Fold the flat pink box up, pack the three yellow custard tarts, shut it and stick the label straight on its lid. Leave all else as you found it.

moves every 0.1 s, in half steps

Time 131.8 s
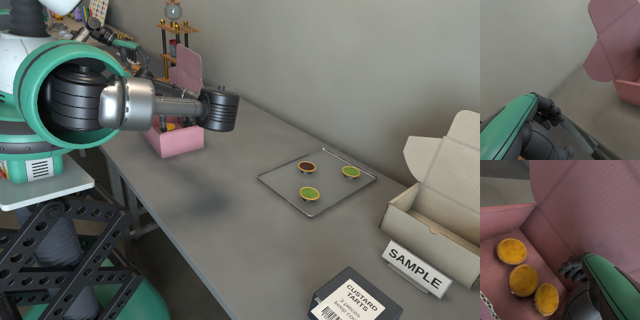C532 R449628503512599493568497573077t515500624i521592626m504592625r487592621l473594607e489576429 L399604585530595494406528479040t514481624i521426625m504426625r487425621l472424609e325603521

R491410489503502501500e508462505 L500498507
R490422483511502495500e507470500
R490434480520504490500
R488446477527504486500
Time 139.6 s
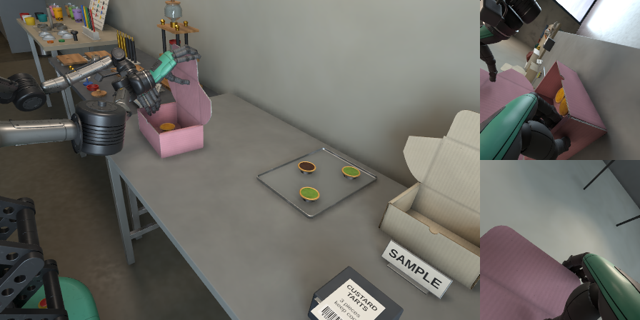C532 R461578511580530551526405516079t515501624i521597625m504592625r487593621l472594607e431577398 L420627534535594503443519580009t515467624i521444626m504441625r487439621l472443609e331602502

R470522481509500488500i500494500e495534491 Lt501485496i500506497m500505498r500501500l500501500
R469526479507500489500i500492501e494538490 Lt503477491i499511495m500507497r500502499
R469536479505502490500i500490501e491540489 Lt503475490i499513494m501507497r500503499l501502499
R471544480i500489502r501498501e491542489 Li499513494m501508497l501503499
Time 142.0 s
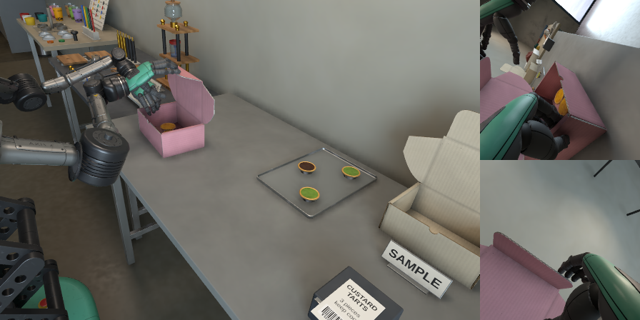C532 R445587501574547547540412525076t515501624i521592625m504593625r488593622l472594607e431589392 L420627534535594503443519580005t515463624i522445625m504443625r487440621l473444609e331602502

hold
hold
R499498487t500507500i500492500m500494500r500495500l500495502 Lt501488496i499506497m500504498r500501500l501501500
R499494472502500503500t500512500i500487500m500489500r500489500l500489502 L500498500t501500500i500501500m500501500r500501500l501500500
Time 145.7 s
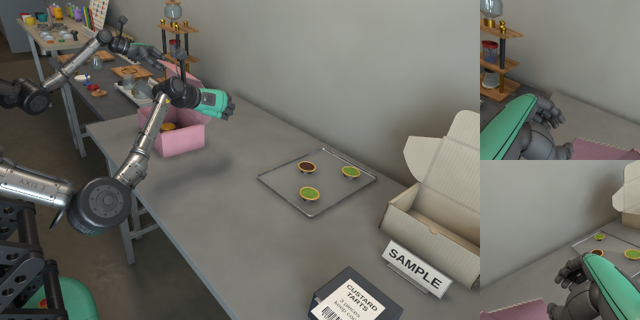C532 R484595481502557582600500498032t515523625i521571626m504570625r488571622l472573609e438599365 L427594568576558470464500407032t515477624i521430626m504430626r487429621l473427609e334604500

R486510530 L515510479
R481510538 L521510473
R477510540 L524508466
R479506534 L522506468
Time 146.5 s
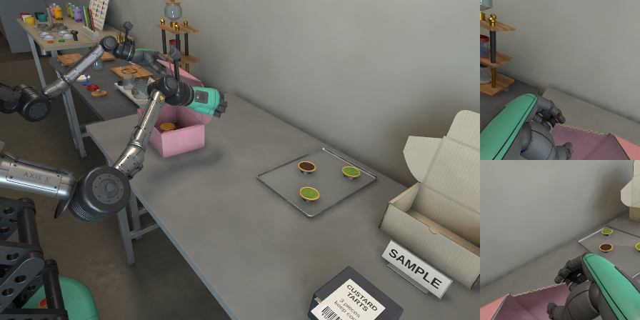C532 R479598492502557582600500498032t515523625i521571626m504570625r488571622l472573609e435600374 L434597560576558471464500407032t515477624i521430626m504430626r487429621l473427609e335608496

hold
Rt500504500i500495500m500497500r500497500l500498500 Lt500497500i500503500m500504500r500502500l500503500
Rt500506500i500493500m500495500r500495500l500495500 Lt500495500i500506500m500506500r500504500l500505500
Ri500493500m500494500r500495500l500495500 Lt500495500m500506500r500504500l500505500
Rt500505500i500493500m500494500r500495500l500495500 Lt500495500i500506500m500506500r500504500l500505500
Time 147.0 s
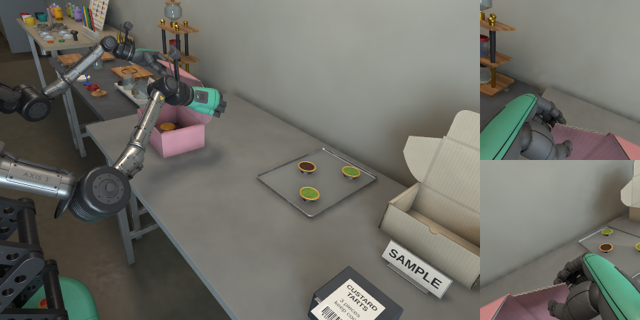C532 R479598492502557582600500498022t515528625i521564626m504566626r488567622l472569609e435600374 L434597559576558470464500407022t515472624i521435626m504435626r487432621l473432609e335608496

Rt500504500i500493500m500494500r500499500l500494500 Lt500496500i500506500m500506500r500504500l500505500
Rt500504500i500493500m500494500l500494500 Lt500496500i500506500m500506500r500504500l500505500
Rt500505500i500493500m500494500l500494500 Lt500496500i500506500m500506499r500504500l500505500
Rt500505500i500492499m500494500l500494500 Lt499496500i500506500m500502499r500504500l500505500
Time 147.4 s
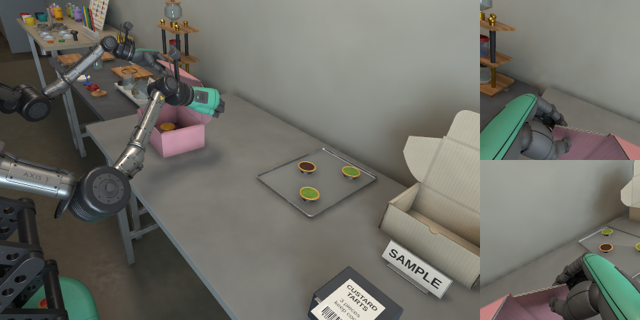C532 R479598492502557582600500498009t515533625i521556626m504558626r488566622l472562609e435600374 L434597560576558470464500407011t516467624i521442626m504442626r487437621l472438609e335608496

Rt500505500m500494500l500494500 Lt499496500i500506499r500499500l500505500
Rt500504499m500498499r500499500l500491500 Lt500495500i500506500m500499500l500505500
Rt501511496i500495498m500498498r500498499 Lt500497499i500502499m500502500r501500500l500507500
Rt502518493i500493497m500497497r500497499 Lt501492497i500504498m500505499
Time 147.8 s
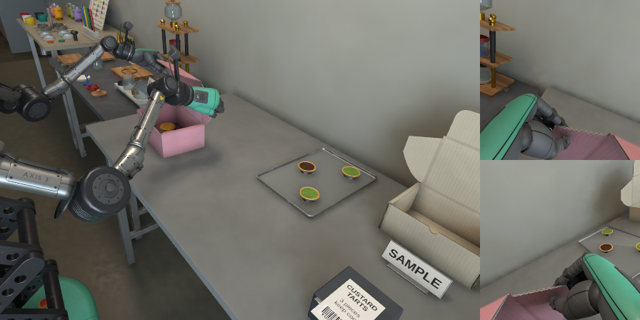C532 R479598492502557582600500498004t515534625i521552626m504556626r488566622l472554610e435600374 L434597559576558470464500407005t515464625i521447626m504441626r487436621l472444609e335608496

Rm500495497 Lt502485494i499508496m500506498
Rt502517494i499492497m501493497l501498500 Lt502485494r500502499
R499498498 L497498499499498498500t502485495i500508497m500506498l500501500
R492498495500504500500 L492500495499496498500m500506497
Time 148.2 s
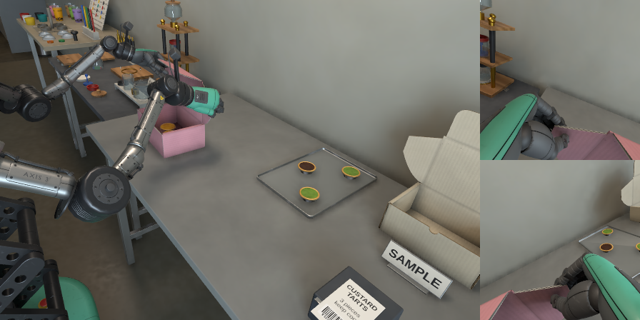C532 R478598492502557582600500498001t515537624i521550625m504555625r488564621l472550610e435600374 L434597559576558470464500407001t515462623i520449625m504443626r488437621l472448609e335608496

R482500494500508500500m500495498 L487500487500492500500
R466502490500514500500 L478500471500486500500l500501500
R453502492500520500500e484514508 L474500457500480500500
R441502499500524500500 L476502446500476500500
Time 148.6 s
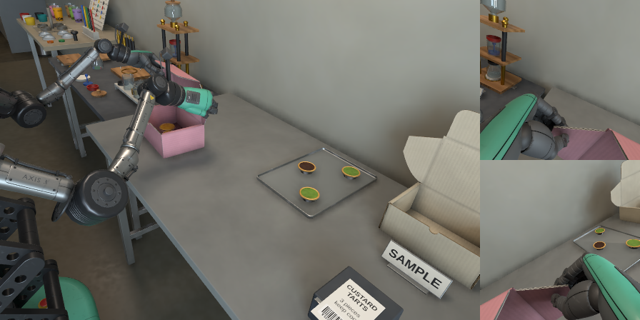C532 R475598491507557582600500491000t515538624i521550625m504556626r488564621l473549610e433602374 L431597556578558476471500404000t515461624i522449625m503444625r488438621l472449609e331613491

R437502508500526500500t503513495m500493497 L486502438499474498500
R435504521500526500500i499489496 L497502434499474498500i498510496m501507498
R440506528501526502500 L507502435499474498500
R444508535501526502500i499487495m501497499e465494561 L514504439499476498500i498513495m501502500
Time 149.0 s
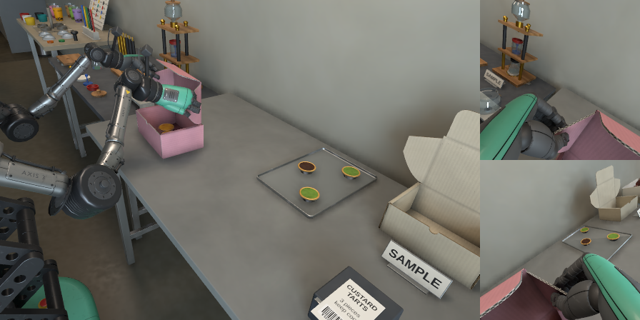C532 R462598492524556579596500471000t516539624i521554626m504552624r488563621l473549610e426604382 L428597544582557493491501400000t516460624i521446626m504448624r488439621l472450609e330621481

R451512535503524501500i499488495m500499499e475484555 L515508444500478496500t501487495i499511496
R453518522505520497500e488486533 L504518453499480491500
R456530508510516496500t498513495m500499499e493498511 L492528460500484488500e476526449
R459542495513512494500e490516495 L480542468499486484500t497487495e451524455
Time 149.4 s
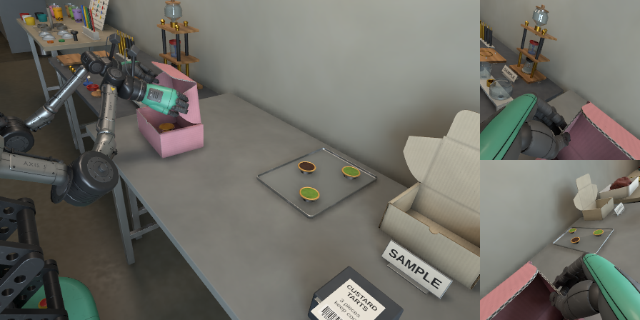C532 R456600495538553576590499456001t518539623i522557627m504553624r488563621l473549610e423602389 L428599537584553506506501400001t518461624i521443627m505446625r488439621l472450609e329626471

R464552487516510492500e485528483 L475550475500490481500e441522449
R470558481516510492500 L475554482499490479500e439518451
R479558480516510492500 L477554489500492481500e443512460
R487546487513506494500t499511496i498484494 L484542493501494486500e452506475
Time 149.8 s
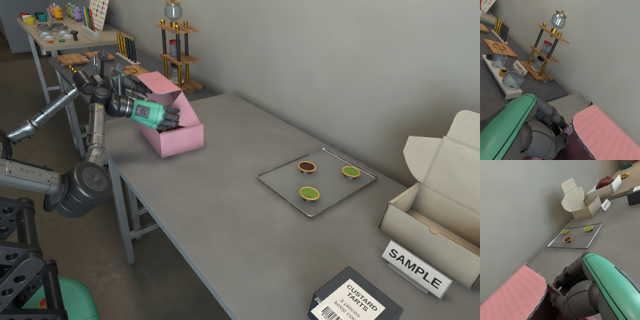C532 R450607491548541578585500448000t516539623i522556627m504554624r488563621l473549610e420608386 L422607533590541515516501401001t515461624i521444627m505446625r488439621l472450609e317630461

R492534491507504496500 L489528497501496490500e467502488
Rt499512496i498484494 L496514498t501488495i499515494
R499512498500500500500
hold
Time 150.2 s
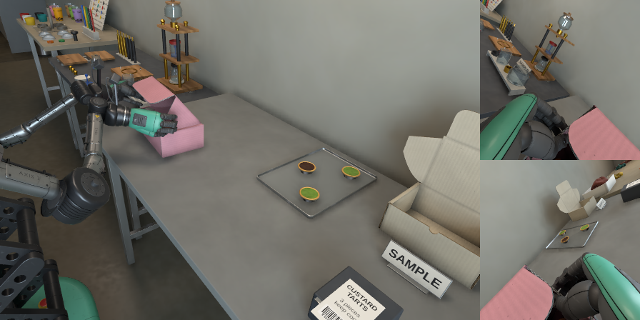C532 R448612489552535578583500445000t515538624i521554626m504553624r488563621l473549610e419610385 L419612533592536518520501402000t514461623i521446626m505446625r488439621l472450609e313630459

Lt503487495
hold
Lt501493498i500507498m500501500
L504500500t499500500i499500500m500499500
Rt500514495m500500501 L503498501t500501500i500499500r500499500l500499500
L503496501t500501500i500498500m500498500r500498500l500498500
L501496502t500502500i500498500m500497500r500497500l500497500
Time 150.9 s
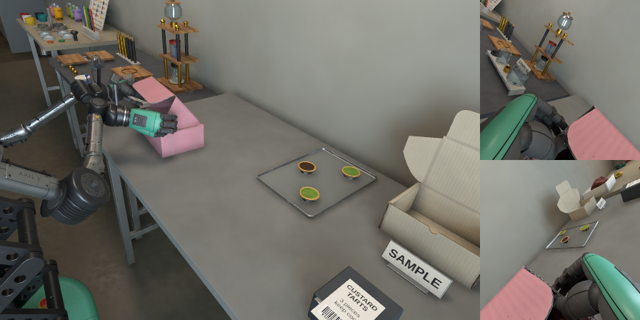C532 R448612489552535578583500445000t515538624i521553626m504553625r488563621l473549610e419610384 L419611533592536518519500402004t514464624i521444626m505445625r488437621l472448609e313630460

L501496502t500503500i500498500m500497500r500496500l500496500
L496498500t500509500i500487500m500491500r500491501l500487500
L488498496t501514500i500485499m500486500r500487501l500482500
L477498489t501517500i500483499m500483500r500486501l500480500
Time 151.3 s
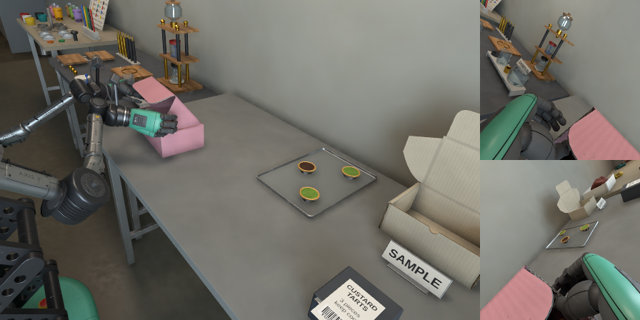C532 R448612489552535578583500445000t515538624i521553626m504553625r488563621l473549610e419610384 L418611532592536518519500402028t514475624i521431626m505433625r488426622l472433610e312630460

L465496481t501518500i500485499m500483500r500485501l501481500
L456496485t500511500m500488500r500488500l501487500
L451498500t500505500r500494500l501493499
L455496523500504500500r500500499e448484522
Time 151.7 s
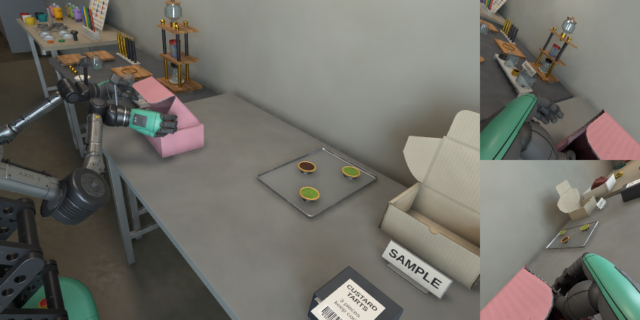C532 R448612489552535578583500445000t515538624i521553626m504553625r488563621l473549610e419610384 L409610531592536518519500402055t515488624i521419625m505419625r488413622l473417609e305629456

L467494549499510503500r500503500l500499500e451474558
R501506502 L492488568499520510500r500504500e461456604
L522478582501534516500r500503500
L541464578505544523500r500502500
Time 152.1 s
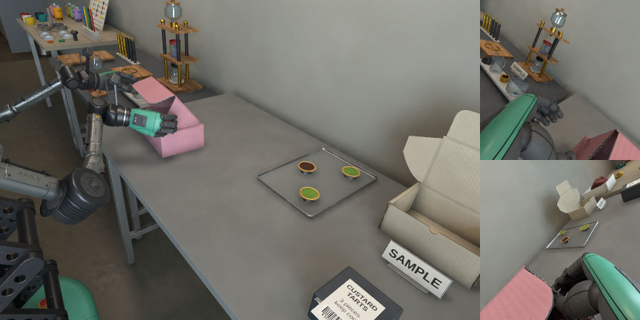C532 R448612489552535578583500445000t515538624i521553626m504553625r488563621l473549610e419610384 L408608542591541505505501400055t515488624i521418625m505418625r488416622l473416609e297621475

L542452561510546531500
L537440534520544540500
L532432511527540544500
L528430497534540547500
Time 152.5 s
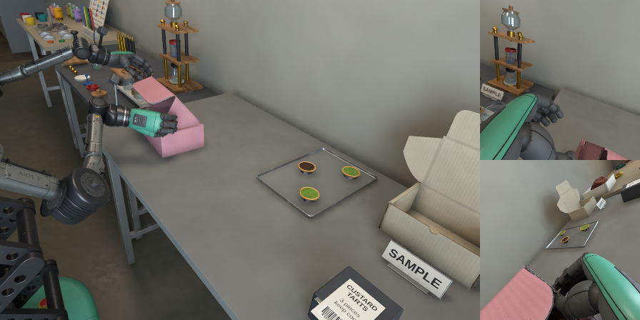C532 R448612489552535578583500445000t515538624i521553626m504553625r488563621l473549610e419610384 L415597549576563486474510404055t515488624i521418625m505418625r488417622l473416609e297598502

L527430490537540548500
L526432484537538548500
Ri499484493 L529440475534536545500
L535456457531534539500
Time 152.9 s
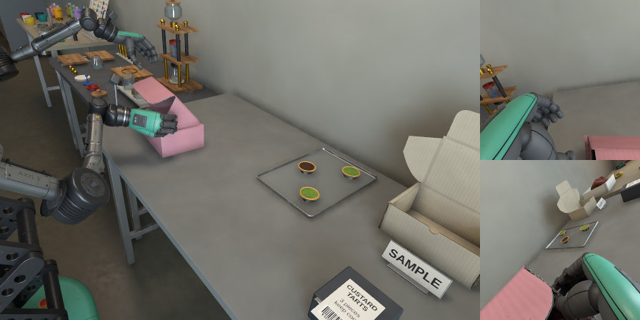C532 R448612489552535578583500445000t516538624i523553626m504553625r488563621l473549610e419610384 L420584545544589488442518421055t515488624i521418625m505418625r488417622l473416609e308584512

L539476434530528533500
Rt499513495i497486494m500497498 L543494410526524526500
L545504397524520523500
Rt499514495i496485493 L546510395523518521500
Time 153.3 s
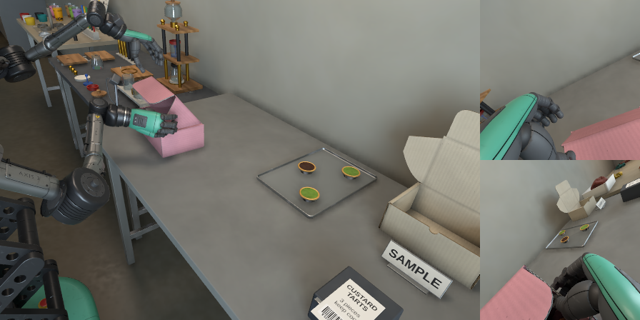C532 R448612489552535578583500445000t516538624i523553626m504552624r488563621l473549610e419610384 L428583528525597500427519435055t515488624i521418625m505418625r488417622l473416609e321583513

L545512397521518520500
L539510410519516516500
L527508434515512512500
L516504462
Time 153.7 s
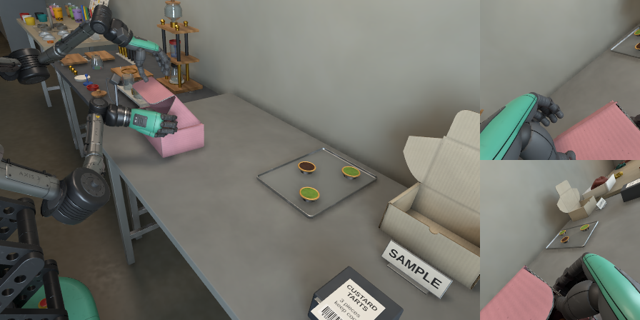C532 R448612489552535578583500445000t515538624i519552626m504552624r488563621l473549610e419610384 L434585512515598510419518444055t515488624i521418625m505418625r488417622l473416609e334584511

L507502484502502503500
hold
hold
L499500503
hold
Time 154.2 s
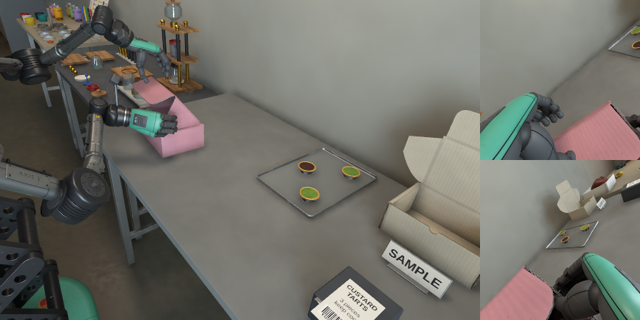C532 R448612489552535578583500445000t515538624i519552626m504552624r488563621l473549610e419610384 L435586511514598510418517445055t515488624i521418625m505418625r488417622l473416609e336584511

hold
hold
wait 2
R502504499t500507498i500493498m500499500 L498506501
R502502499t500499500i500499500m500499500 L497514502500502500500
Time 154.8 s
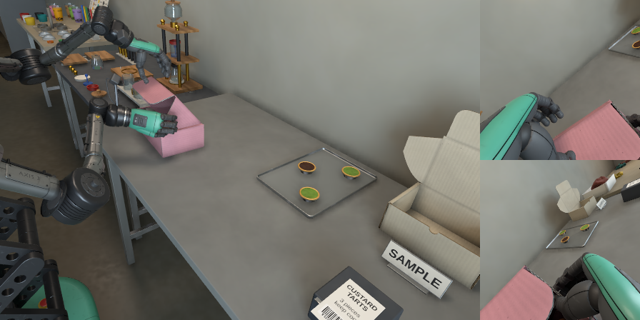C532 R448612489552535578584500445000t515537624i519553626m504552624r488563621l473549610e419610384 L435586511514598510418517445055t515488624i521418625m505418625r488417622l473416609e335584511

Ri500501500m500501500r500501500l500501500 L493526504
R502500499t500499500i500502500m500502500r500502500l500502500 L492534502
R502498496t500499500i500502500m500503500r500503500l500503500 L494536501501500497500
R501496494t500498500i500503500m500504500r500504500l500504500 L497534502
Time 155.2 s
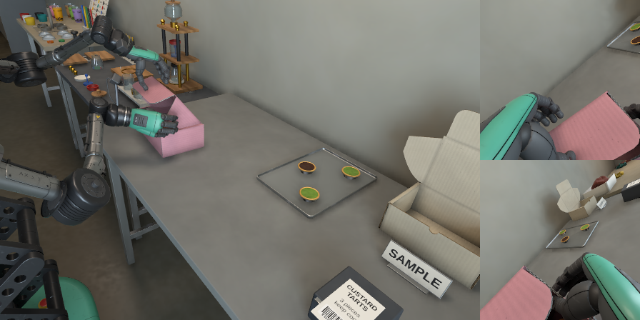C532 R449612489551536578584500445006t516534624i519555626m504554624r488566621l473552609e419610384 L433593512515598510418518445055t515488624i521418625m505418625r488417622l473416609e331586511

R495498491t500491500i500512500m500510501r500509500l500511500 L498530501502502496500
R484496486t499484499i501517500m500515501r500513501l499517500 L500526500502502496500
R470496478t499487500i501513500m500513501l498517500 L500524500504500495500
R464496468t500495500i501506499m500508500r500504500l500511500 L503522501504500495500m499500500
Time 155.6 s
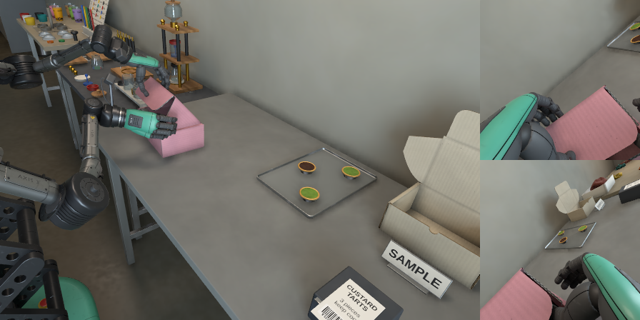C532 R445611485551536578584500445035t515520624i520571626m504569625r488578622l471570610e419611382 L434598512518598512418522446056t515488624i521418625m504418625r488417622l473416609e328588510

R473496456t500501500r500499500l501506500 L503520501504500495500
R492498449r500497500e516510457 L503516501501500494500t501500501
R519494451498494501500r500496500e530502449 L500514500501500494500
R542486462495488503500r500496500e538492444 L500512500504500495500
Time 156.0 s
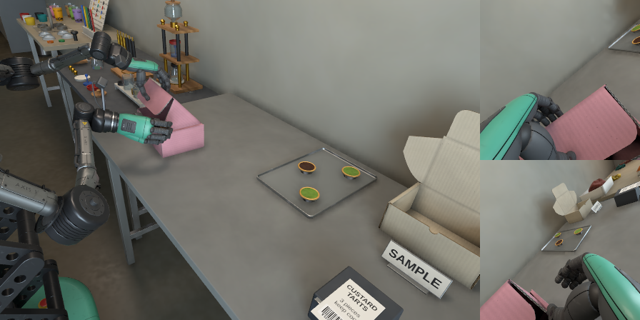C532 R445610476549537579585500448034t515522624i521571625m504571625r488575622l473574610e421613374 L434600512522597514419526447056t515489625i521418625m504418625r488417622l473416609e325590510

R566470492490476504500r500496500e547476455 L503512501505500492500
R580458519484466505500e555460467 L503518501506500491500i500501501m500501501
R587458519476460503500e560450463 L500528500511500484500
R586464499468458498500e561446451 L497536499514500477500
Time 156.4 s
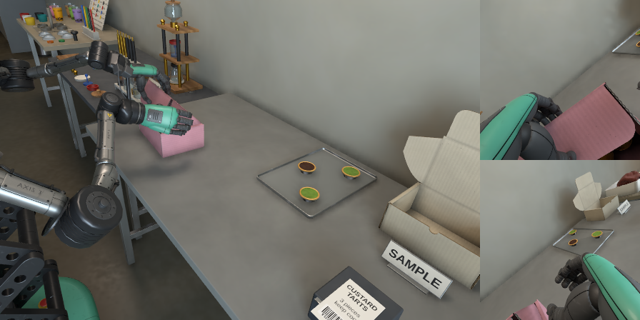C532 R457605478532546583594498465034t515522624i521571625m504571625r488572622l473574610e432606366 L434603513528594519421534448056t515489625i521418626m504418626r488417622l473416609e322592509

R583480463460458492500e558444427 L491544494518500472500m501501500e445516491
R580496435454460486500e552442409 L487546490518500472500
R579506419449462482500e544436403 L482542485514500477500t500499499i500501499
R577510415448462480500e533434409 L481538484506500487500t500497499m500502499r500505500l500504500
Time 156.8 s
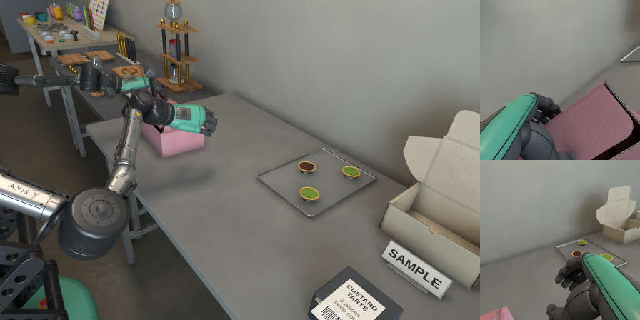C532 R473604466515569571598483495034t515522624i521571625m504571625r488571622l473574610e442595349 L432611512544585530429553454056t515489625i521418626m504418626r488417622l473416609e311595507

R575510416448462480500e522434418 L484528486497500502500t500493499i500503499m500503499r500506500l500505500
R574512415447462479500 L488520488488500519500r500502500
R574512415445462480500 L492512491483500529500t500493500i500505500m500505499l500503500
R573514416446462481500 L494510494478500532500m500505500r500501500l500503500
